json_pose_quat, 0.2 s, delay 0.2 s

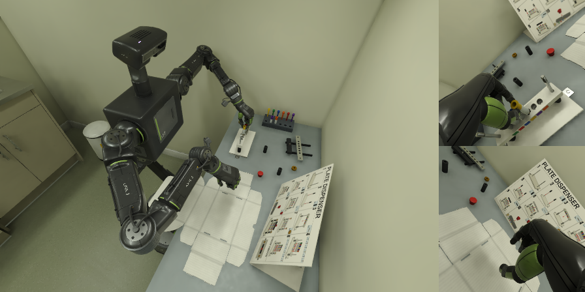R 413 -104 173, 0 0 -100, 94 33 0, 28, tips 15 17 124, 15 76 125, 6 43 74, -10 40 66, -21 39 59. L 382 319 139, 4 -4 -100, -98 19 -5, 0, tips 16 -36 124, 16 -58 125, 6 -44 67, -10 -41 60, -21 -41 54. Base. Camera 525 -574 897, -22 66 -72, 95 32 1
{"right": {"position": [0.413, -0.104, 0.173], "rotation": [0.001, -0.577, -0.817, 0.001], "gripper": 0.028, "thumb": [0.015, 0.017, 0.124], "index": [0.015, 0.076, 0.125], "middle": [0.006, 0.043, 0.074], "ring": [-0.010, 0.040, 0.066], "little": [-0.021, 0.039, 0.059]}, "left": {"position": [0.382, 0.319, 0.139], "rotation": [0.002, -0.634, 0.773, -0.029], "gripper": 0.000, "thumb": [0.016, -0.036, 0.124], "index": [0.016, -0.058, 0.125], "middle": [0.006, -0.044, 0.067], "ring": [-0.010, -0.041, 0.060], "little": [-0.021, -0.041, 0.054]}, "base": [0.000, 0.000, 0.000]}

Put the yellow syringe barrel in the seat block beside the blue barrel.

{"right": {"position": [0.414, -0.104, 0.172], "gripper": 0.027, "thumb": [0.015, 0.016, 0.124], "index": [0.015, 0.077, 0.125]}, "left": {"position": [0.383, 0.320, 0.129], "rotation": [0.003, -0.634, 0.773, -0.032], "thumb": [0.016, -0.039, 0.123], "index": [0.016, -0.055, 0.124], "ring": [-0.010, -0.042, 0.059]}}
